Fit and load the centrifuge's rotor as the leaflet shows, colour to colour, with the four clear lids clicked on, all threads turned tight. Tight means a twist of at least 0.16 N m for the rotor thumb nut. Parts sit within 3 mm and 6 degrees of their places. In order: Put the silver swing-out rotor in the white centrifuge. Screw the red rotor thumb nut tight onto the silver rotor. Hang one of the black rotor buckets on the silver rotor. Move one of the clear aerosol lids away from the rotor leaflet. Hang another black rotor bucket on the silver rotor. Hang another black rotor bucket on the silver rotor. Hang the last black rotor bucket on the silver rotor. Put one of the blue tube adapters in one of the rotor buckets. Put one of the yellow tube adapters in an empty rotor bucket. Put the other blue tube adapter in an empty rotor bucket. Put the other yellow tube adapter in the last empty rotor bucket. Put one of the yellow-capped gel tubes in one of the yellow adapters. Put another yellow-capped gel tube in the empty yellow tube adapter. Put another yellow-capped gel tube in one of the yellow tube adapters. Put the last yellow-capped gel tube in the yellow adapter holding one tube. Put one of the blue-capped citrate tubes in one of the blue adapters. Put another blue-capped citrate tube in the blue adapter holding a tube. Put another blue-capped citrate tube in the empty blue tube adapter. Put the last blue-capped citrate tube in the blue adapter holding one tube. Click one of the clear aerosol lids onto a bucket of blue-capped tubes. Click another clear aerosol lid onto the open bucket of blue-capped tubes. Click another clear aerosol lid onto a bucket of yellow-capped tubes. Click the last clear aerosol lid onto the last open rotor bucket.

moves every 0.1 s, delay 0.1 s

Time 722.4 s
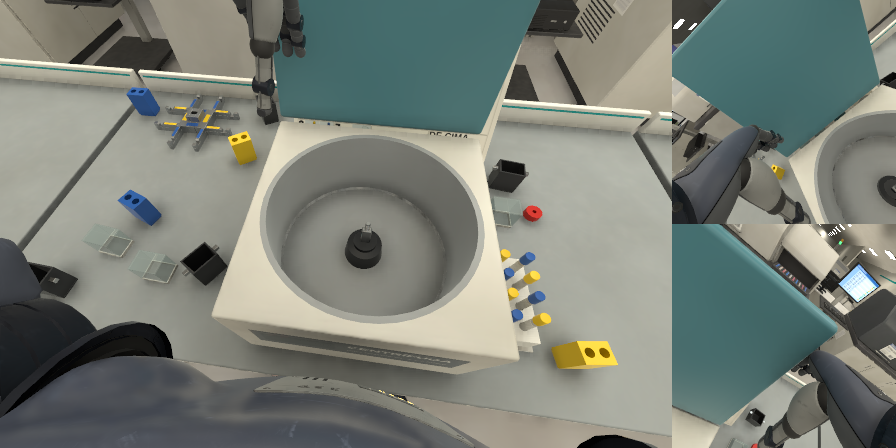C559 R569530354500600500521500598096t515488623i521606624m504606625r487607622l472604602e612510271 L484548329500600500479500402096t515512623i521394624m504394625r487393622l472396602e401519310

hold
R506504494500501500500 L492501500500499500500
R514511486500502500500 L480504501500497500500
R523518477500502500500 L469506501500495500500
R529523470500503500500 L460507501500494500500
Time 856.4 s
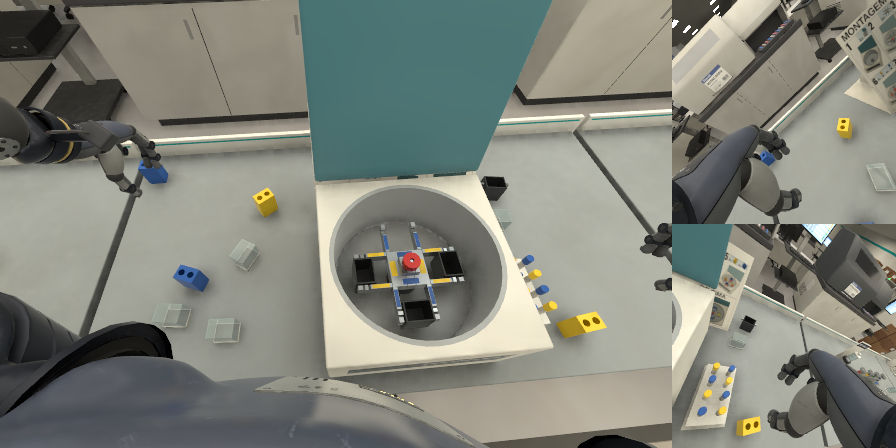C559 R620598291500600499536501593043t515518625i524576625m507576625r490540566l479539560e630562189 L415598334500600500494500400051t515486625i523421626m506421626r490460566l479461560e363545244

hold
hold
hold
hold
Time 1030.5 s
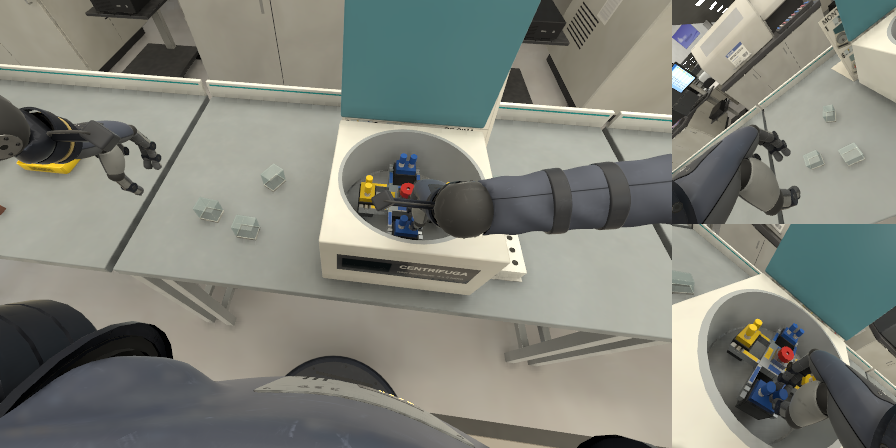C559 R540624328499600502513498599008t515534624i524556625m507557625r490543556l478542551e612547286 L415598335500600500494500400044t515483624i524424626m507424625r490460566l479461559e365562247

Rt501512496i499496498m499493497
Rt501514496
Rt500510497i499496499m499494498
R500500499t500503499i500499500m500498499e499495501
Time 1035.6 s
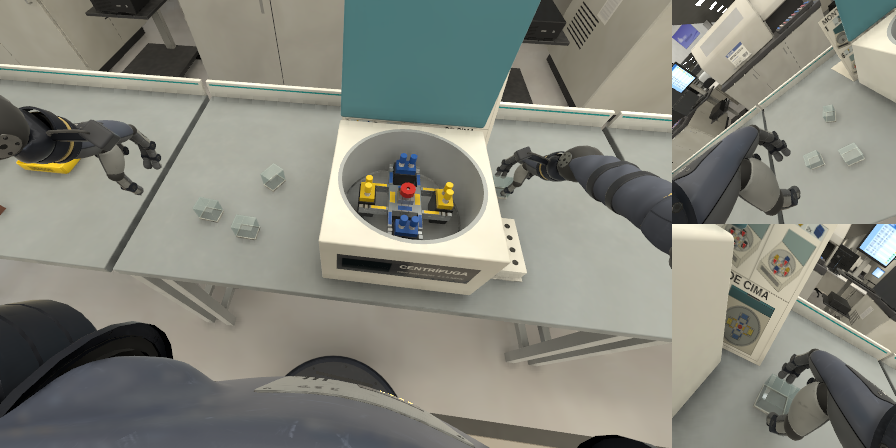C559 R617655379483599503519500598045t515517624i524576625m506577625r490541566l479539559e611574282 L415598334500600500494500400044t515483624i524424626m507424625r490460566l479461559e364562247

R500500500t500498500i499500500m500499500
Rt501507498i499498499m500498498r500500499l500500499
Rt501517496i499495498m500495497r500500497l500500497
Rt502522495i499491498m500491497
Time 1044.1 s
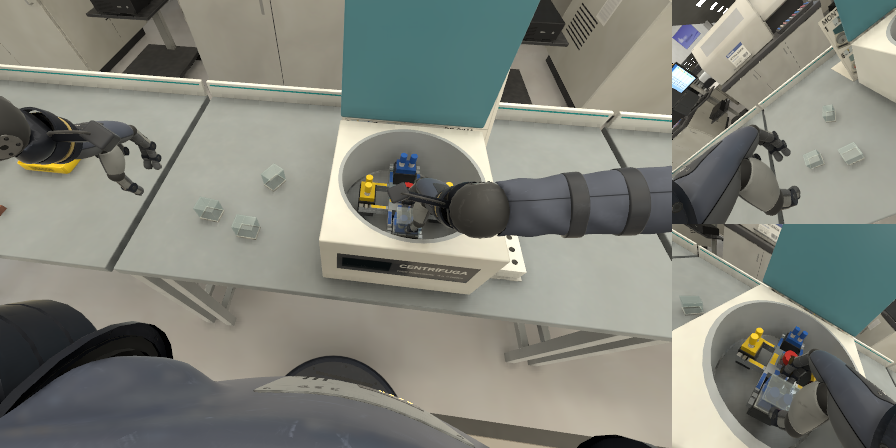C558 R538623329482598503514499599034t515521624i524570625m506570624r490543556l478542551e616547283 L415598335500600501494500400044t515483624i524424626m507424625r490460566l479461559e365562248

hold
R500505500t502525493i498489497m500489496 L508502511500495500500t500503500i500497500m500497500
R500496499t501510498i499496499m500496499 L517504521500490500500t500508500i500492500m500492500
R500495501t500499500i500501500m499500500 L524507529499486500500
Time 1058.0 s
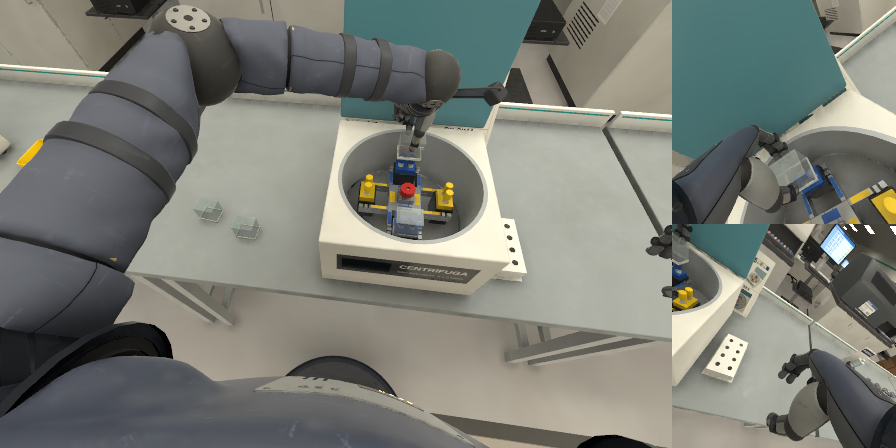C559 R620597289500600500535500593050t515514624i524578625m506580625r490541566l478539559e629565189 L543610372501600499487499401035t515478624i524429626m506428625r490457556l478458550e462544329

L500505500
L500506500
L500506500
L500505500
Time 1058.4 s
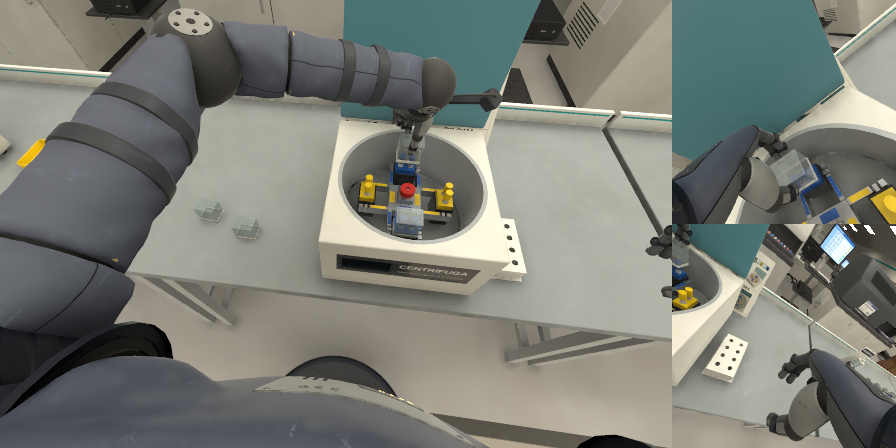C559 R620598289500600500535500594050t515514624i524578625m506580625r490541566l478539559e629565189 L543613372501600499486500401035t515478624i524429626m506428625r490457556l478458550e462545330

L500505500
L500505500
L500506500
L500506500
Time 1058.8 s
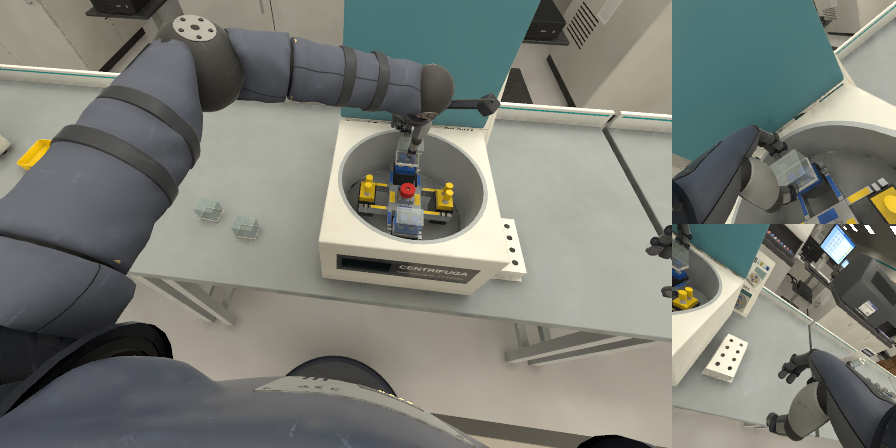C559 R620597289500600500535500594050t515514624i524578625m506580625r490541566l478539559e629565189 L543616372501600499486500401035t515478624i524429626m506428625r490457556l478458550e462547330

L500505500
L499505500t501478494m500510497
L499505499
L500506500
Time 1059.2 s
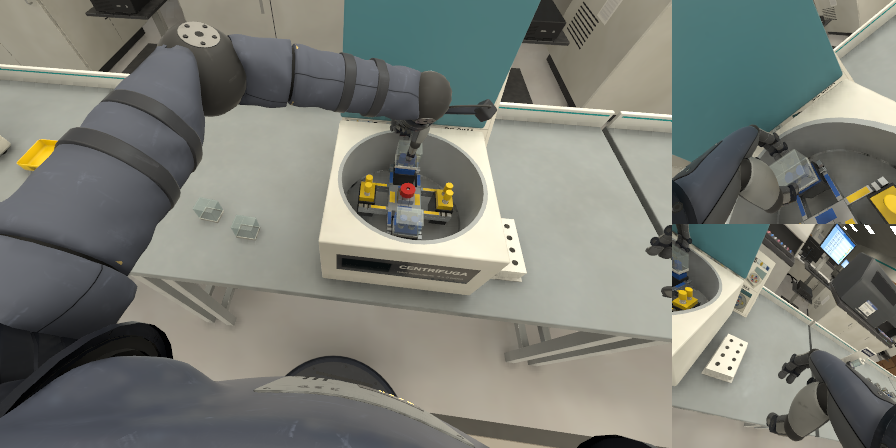C559 R620598289500600500535500593050t515514624i524578625m506580625r490541566l478539559e629565189 L543618372501600499486500401035t514478624i524429626m507428625r490457556l478458550e462548330

L500506500
L500505500
L500505500
L500505500
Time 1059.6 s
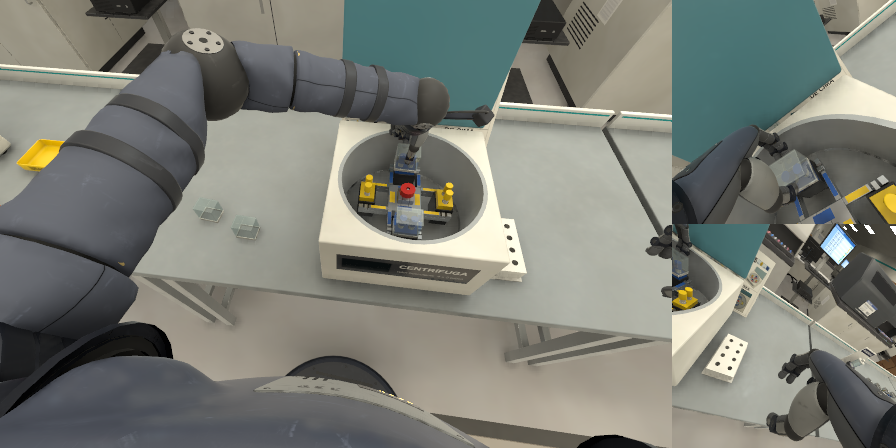C559 R620598289500600500535500593050t515514624i524578625m506580625r490541566l478539559e629565189 L543620372501600499486500401035t514478624i524429626m507428625r490457556l478458550e462550329

L500506500
L500506500
L500504499t503479495
L500503499
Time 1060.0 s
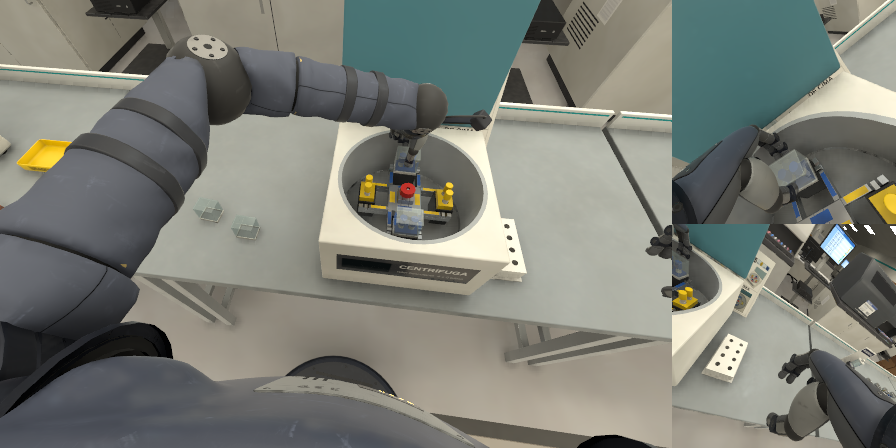C559 R620597289500600500535500593050t515514624i524578625m506580625r490541566l478539559e629565189 L543622372501600500486500401035t514478624i524429626m507428625r490457556l478458550e463551330

hold
L500502500500500500500
hold
L500504500t504471491i498516495m499514495
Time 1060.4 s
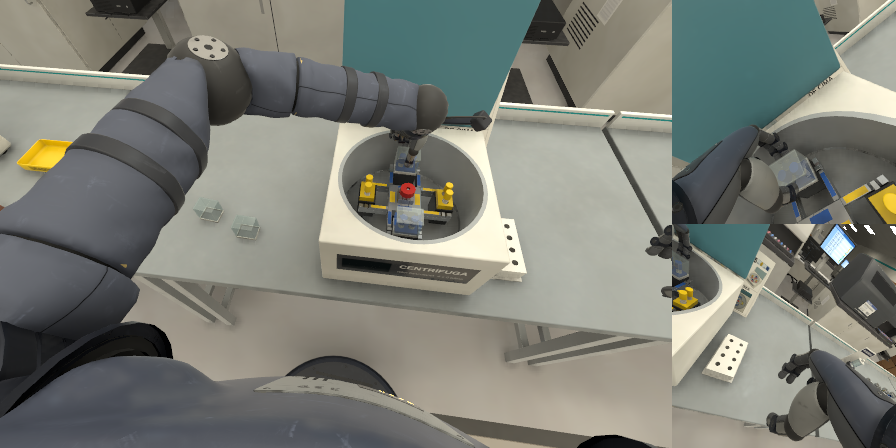C559 R620597289500600500535500594050t515514624i524578625m506580625r490541566l478539559e629565189 L543622373501600500486500401035t514478624i524429626m507428625r490457556l478458550e463551330

L500507500t505469490i497517495m499515495
L500509499
L499512499
L499514500
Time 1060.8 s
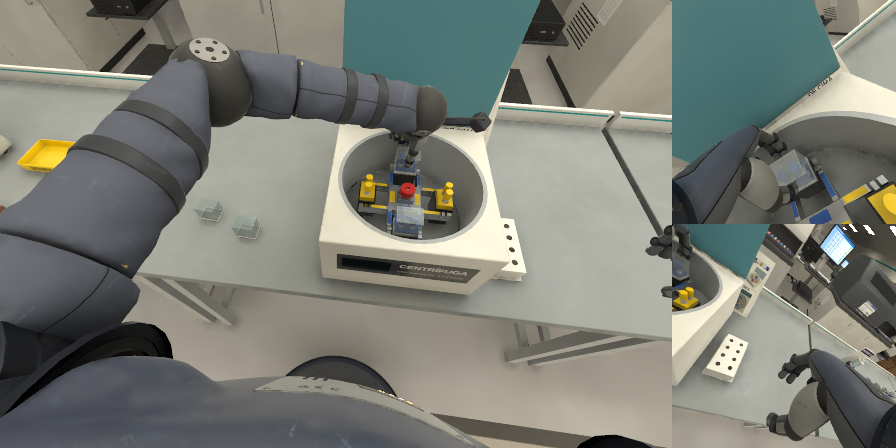C558 R620597290500600500535500594050t515514624i524578625m506580625r490541566l478539559e629565190 L543623373501600500486501401034t514478624i523429625m507429625r490457556l478458550e463552330

L499515500
L500517500
L499517500
hold
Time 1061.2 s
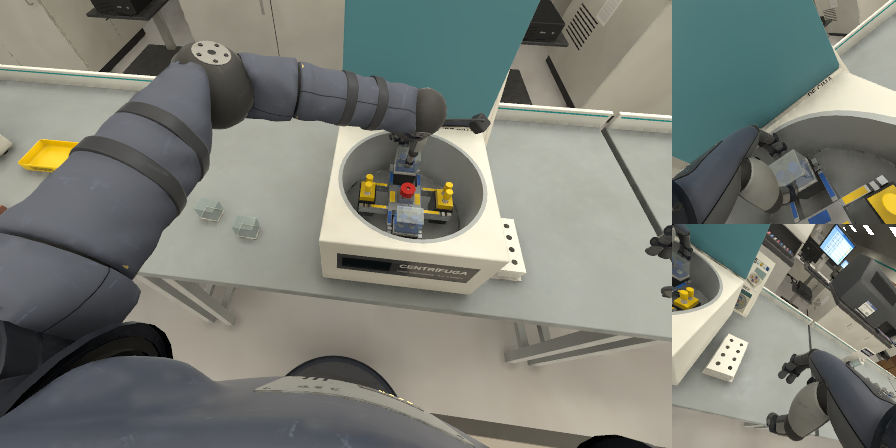C558 R620597290500600500535500594050t515514624i524578625m506580625r490541566l478539559e630565190 L544624374502600501486501401034t514478624i523429625m506429625r490457556l478458550e464553330

L499517500
hold
hold
L499508500
L500501500
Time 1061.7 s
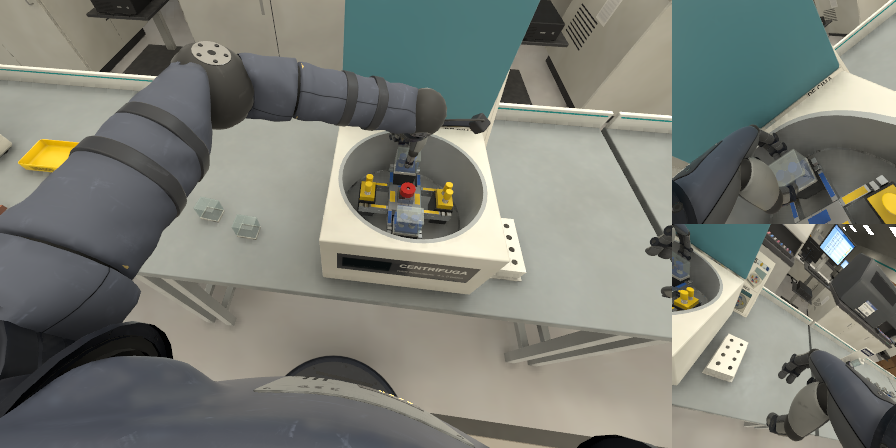C558 R620597290500600500535500593050t515514624i524578625m506580625r490541566l478539559e630565190 L544623373502600501486501401034t514478624i523429625m506429625r490457556l478458550e464553330

L501501500
L501501499
L501501499
hold
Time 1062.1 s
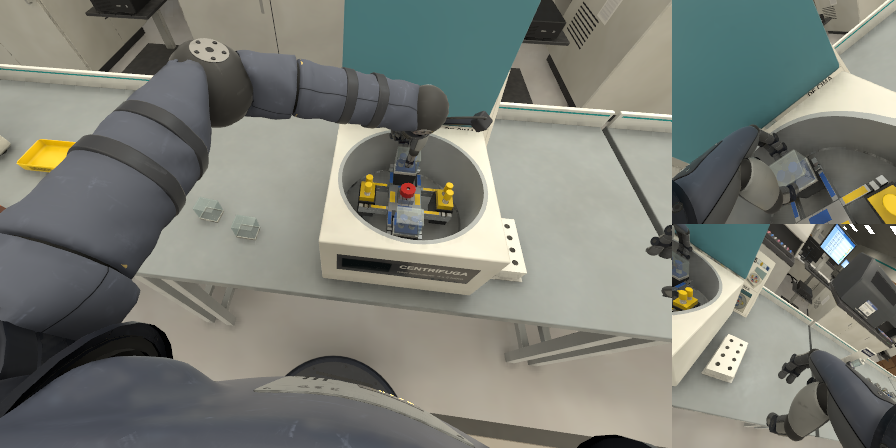C559 R620597289500600500535500593050t515514624i524578625m506580625r490541566l478539559e629565189 L543623372501600500486500401034t514478624i523429625m506429625r490457556l478458550e464552330

hold
hold
L501499500t503476493i500512497m499511496
L501497500t501492499i500504499m500504499
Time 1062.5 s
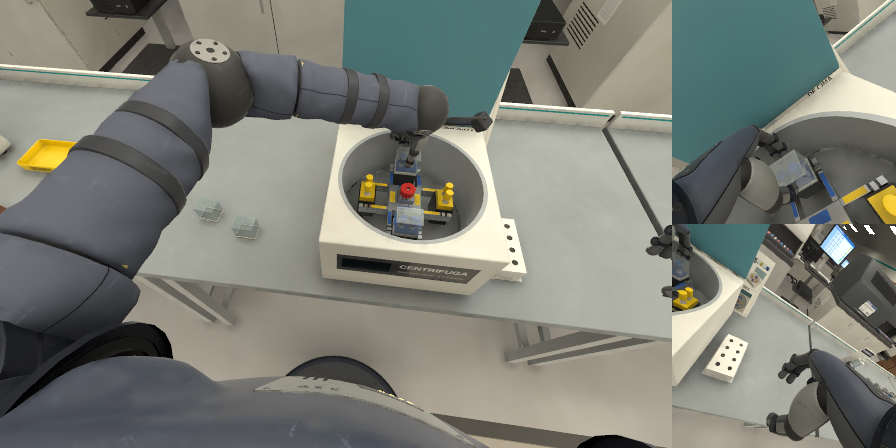C559 R620597289500600500535500594050t515514624i524578625m506580625r490541566l478539559e629565189 L543623372501600500486500401034t514478624i523429625m506429625r490457556l478458550e463552329

L501496500t500501500i500499500m500499500
L500493500t500502500i499498500m500498500
L499486500t500502500i499497500m500497500
L497478499t500503500i499496500m500496500
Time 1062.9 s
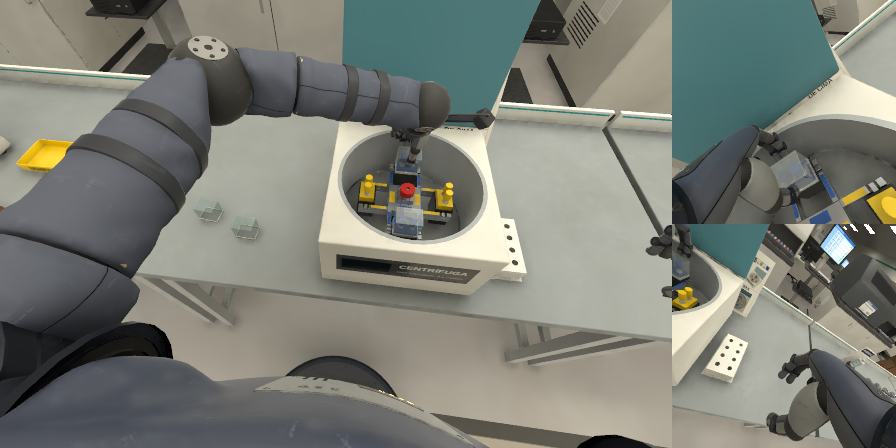C559 R620597289500600500535500594050t515514624i524578625m506580625r490541566l478539559e629565189 L544621372501600500486500401039t514481624i523427625m506427625r490457556l478458550e463551329

L486475495t500510500i500490500m500489500r500502504l500501504e482480502
L471475492500501500500t501509500i501491500m500491500l500501503
L459478489500502500500t501506500r500502507l501502506
L452481486500503500500l500500503
